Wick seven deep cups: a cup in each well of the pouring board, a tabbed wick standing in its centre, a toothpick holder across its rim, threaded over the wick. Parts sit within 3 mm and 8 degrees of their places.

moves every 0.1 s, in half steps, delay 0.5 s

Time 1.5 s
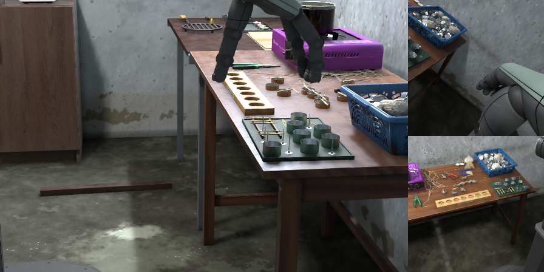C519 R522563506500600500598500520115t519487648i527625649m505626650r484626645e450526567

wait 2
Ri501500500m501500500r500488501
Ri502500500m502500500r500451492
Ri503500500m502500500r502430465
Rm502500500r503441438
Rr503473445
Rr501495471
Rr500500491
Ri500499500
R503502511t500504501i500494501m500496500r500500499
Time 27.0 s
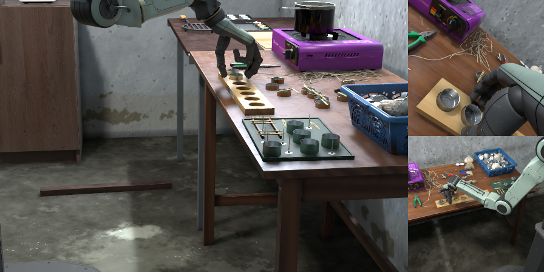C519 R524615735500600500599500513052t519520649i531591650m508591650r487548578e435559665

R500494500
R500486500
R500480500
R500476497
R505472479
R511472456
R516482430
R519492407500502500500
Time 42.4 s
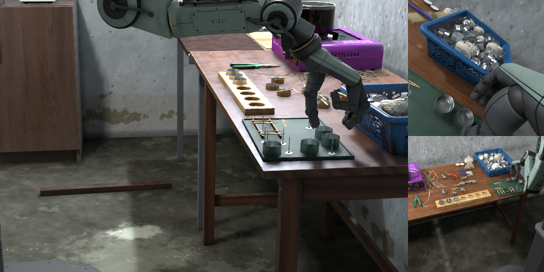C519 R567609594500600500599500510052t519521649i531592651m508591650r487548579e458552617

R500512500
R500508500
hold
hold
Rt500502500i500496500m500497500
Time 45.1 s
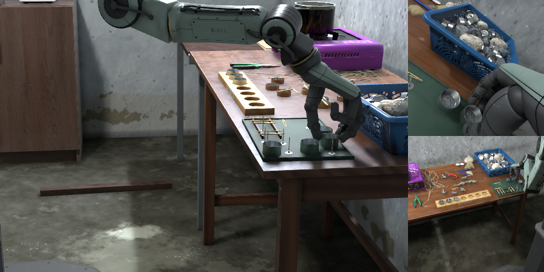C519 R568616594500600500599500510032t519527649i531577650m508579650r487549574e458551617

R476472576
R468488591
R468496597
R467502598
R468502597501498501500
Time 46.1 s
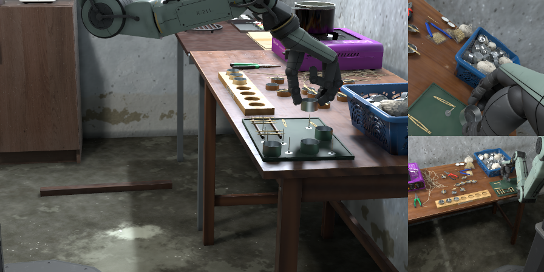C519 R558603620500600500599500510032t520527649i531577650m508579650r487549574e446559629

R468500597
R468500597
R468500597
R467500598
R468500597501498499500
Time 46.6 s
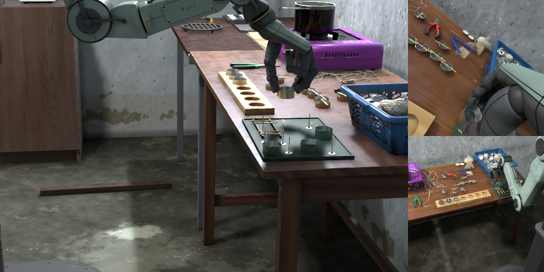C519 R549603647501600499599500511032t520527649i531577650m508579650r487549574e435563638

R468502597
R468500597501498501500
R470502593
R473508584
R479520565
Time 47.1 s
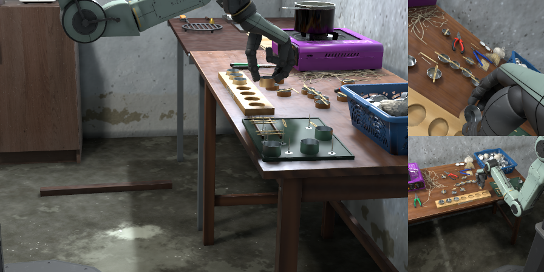C519 R540603675500600499599500512032t520527649i531577650m508579650r487549574e430564643

R485534542
R492536521
R497528508
R499516501
hold
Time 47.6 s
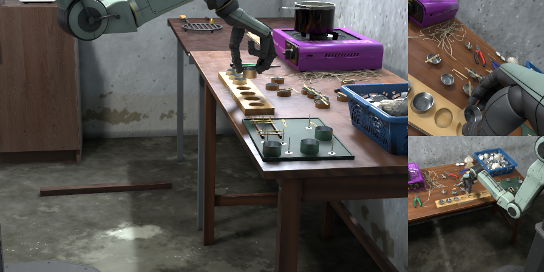C519 R531604700500600499599500513032t520527649i531577650m508579650r487549574e429564650

hold
hold
R500504500
R501508501
R500512500
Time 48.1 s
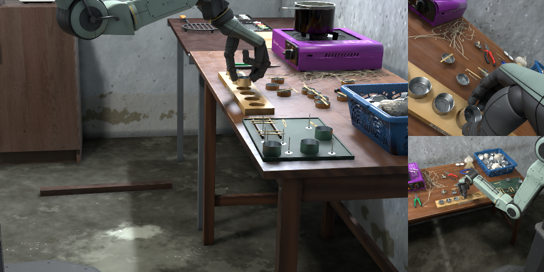C519 R529611707500600500599500513032t520527649i531577650m508579650r487549574e428564651

R500512500
R500512500
R500508500
R500508500
Rt500505499i499497499
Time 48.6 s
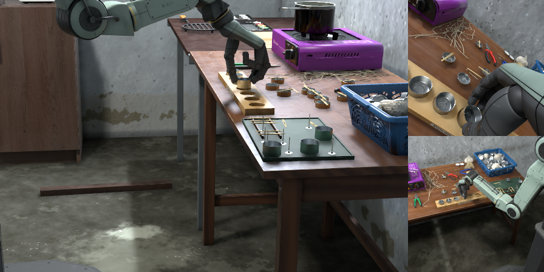C519 R529613707500600500599500513032t520527649i531577650m508579650r487549574e428564651

Rt500502500i500499500m500500501
Rt500499500i500501500m500501500
hold
Rt500499500i500501500m500501500
R500500500t500499500i500501500m500502500
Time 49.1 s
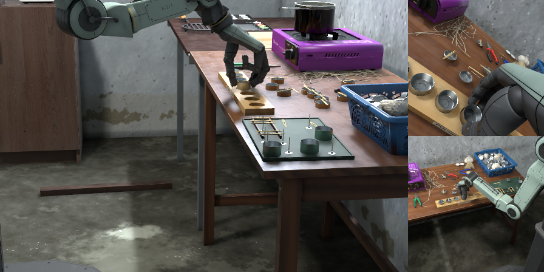C519 R528615707500600500599500513032t520527649i531577650m508578649r487549574e428564651

Rt500497500i500503500m500504500
Rt500495500i500508500m500507500r500500502
Rt500493499i500512499m500510500r500499504
Rt500496499m500508500r500499505
Rt499500499
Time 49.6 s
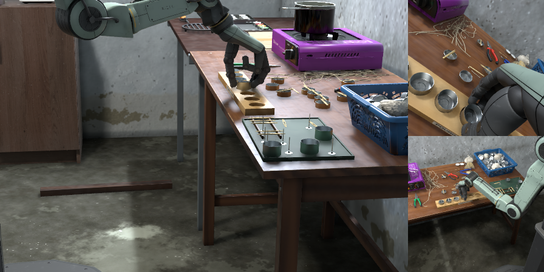C519 R529615707500600500599500513035t520525650i531579651m508579650r487549574e428564651

Rr500500502
Rt500502500i499500500
Rr500500501
hold
hold
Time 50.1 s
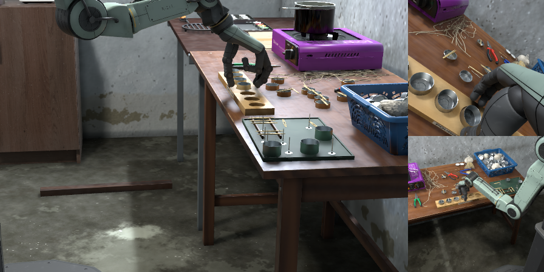C519 R529615707500600500599500513053t520518649i531591650m508591650r487548578e428564651

R500494500
R500488500
R500480500
R502476496
R505472479
R508472456
R516480430
R520492408500502500500
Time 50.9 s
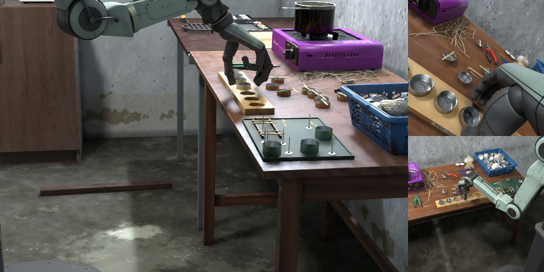C519 R529613707500600500599500513052t520521649i530591650m508591650r487548580e428564651

R522500399500506500500
R523500397500506500500
R523500397499506501500
R521500397497508500500
R521500397499510499500
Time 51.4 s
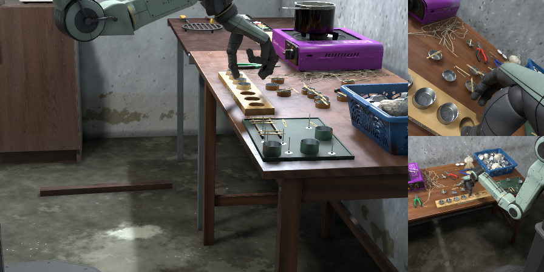C519 R531607695500600500599500513052t520521649i530591650m508591650r487548580e427565648

R522500396499510499500
R523500397499508501500
R523500400499508501500
R523500397499508499500
R523500397499508499500
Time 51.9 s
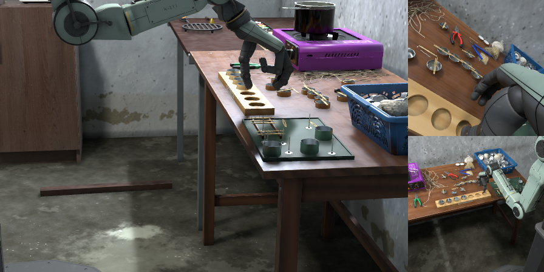C519 R538607666500600500600500507052t520521649i530591650m508591650r487548580e426565642

R522500396499508499500
R522500399499508499500
R522500401499506501500
R520500408499504501500
R519500421499504499500
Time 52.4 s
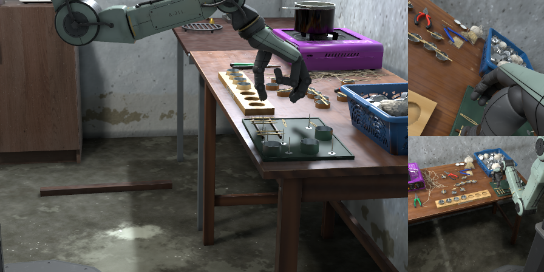C519 R545607638500600501600500499052t520521649i530591650m508591650r487548580e429565637

R513502435
R508504453
R506506472
R503506486
hold
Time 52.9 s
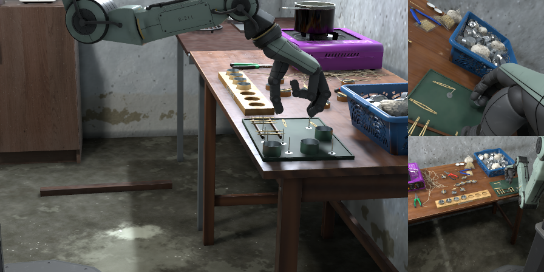C519 R551607610500600501600501493052t520521649i530591650m508591650r487548580e438562630

hold
hold
R517500509500494500500
R535500519500488500500
R548498524500482500500
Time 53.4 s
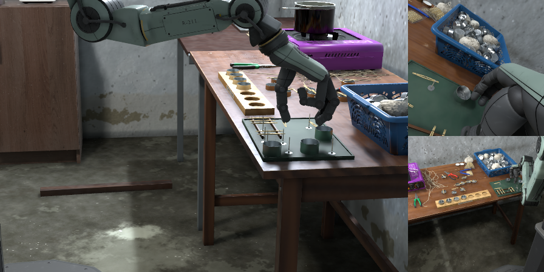C519 R553609601500600500600500493052t520521649i530591650m508591650r487548580e442561626

R549500525500478500500
R539500521500482500500
R525500515500490500500
R513498507
hold
hold
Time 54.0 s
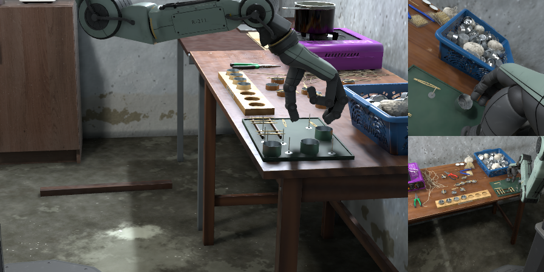C519 R560608605500600500600500501052t520521649i530591650m508591650r487548580e448558625

hold
R500514500
R500528500
R500530500
R500524500
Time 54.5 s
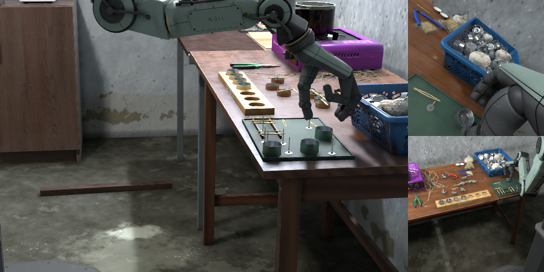C519 R566608608500600500599500510052t520521649i530591650m508591650r487548580e454555624

R500518500
R500512500
hold
hold
Rt500502500i500499500m500499500
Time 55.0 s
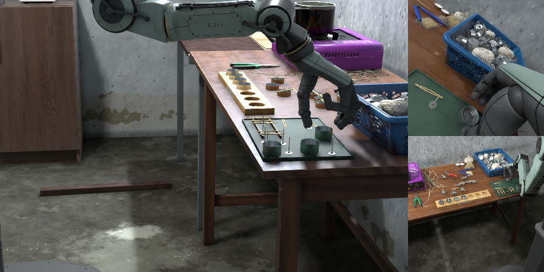C519 R566614608500600500599500510052t520521649i530591650m508591650r487548580e454555624

Rt500505500i500496500m500495500
hold
Rt500504500i500496500m500495500
Rt500504500i500496500m500495500
Ri500496500m500495500
Rt499504500i500496500m500495500
Rt499504500i500496500m500495500
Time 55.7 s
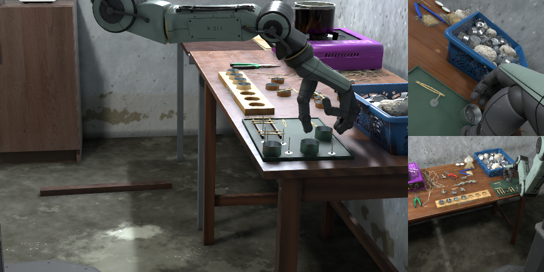C519 R566616608500600500599500510048t520522649i530590650m508590650r487548580e454555624

Rt500499500i500496500m501500500
Ri500496500m500501500
Ri500496501
Rt500506499i500501500m499497499r500500499
Rt500507499r500500497
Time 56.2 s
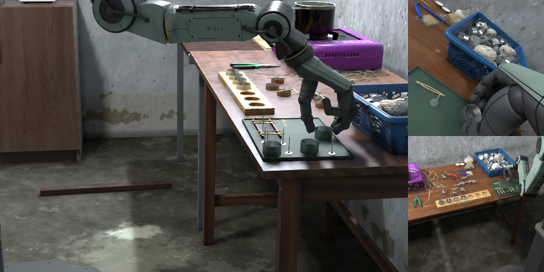C519 R566616608500600500599500510035t520528649i530583650m508582650r487548580e454555624

Ri500501499r500500496
Ri500498500
Ri500498500r500501497
hold
Rr500501498
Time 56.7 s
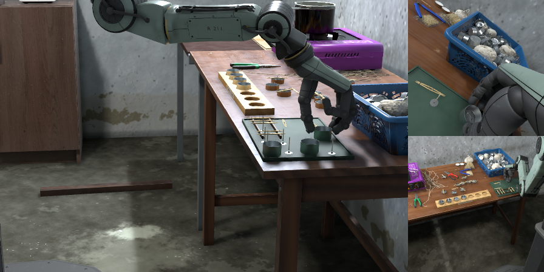C519 R566616608500600500599500510034t519527649i531579650m508581650r487548580e454555624

R500496500
R500490500
R500482500
R499476501
R497462506
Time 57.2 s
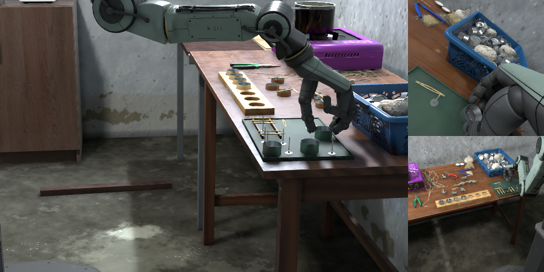C519 R566616608500600500599500510032t520529648i531581650m508581650r487549574e454555624

R494452517
R484456544
R472472569
R463488586
R461496593500498500500
